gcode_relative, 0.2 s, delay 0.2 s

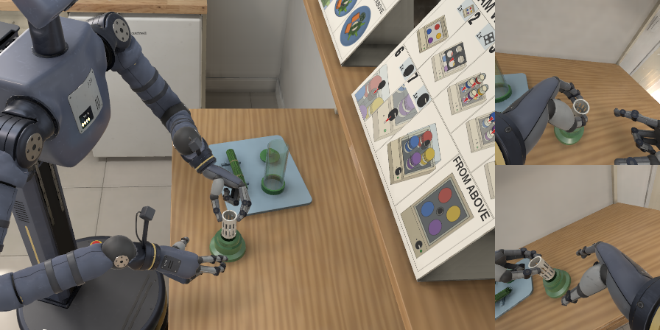R 489 -186 104, 25 78 -58, 95 -30 0, 96, tips 15 -9 124, 23 101 126, 6 102 125, -10 40 66, -22 39 59. L 521 -78 125, 27 -74 -61, -94 -35 0, 31, tips 15 -22 124, 23 -68 125, 7 -68 125, -10 -43 56, -22 -42 50. Base. Camera 730 -928 1175, -14 70 -70, 96 27 7

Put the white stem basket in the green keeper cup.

T1 G91 G1 X0.0 Y0.0 Z0.0 A0.0 B0.0 C0.0 S96.0
T2 G91 G1 X0.0 Y-0.3 Z-10.3 A0.4 B0.2 C0.0 S16.2
T2 M100 (thumb) 1.1 -0.7 -0.2
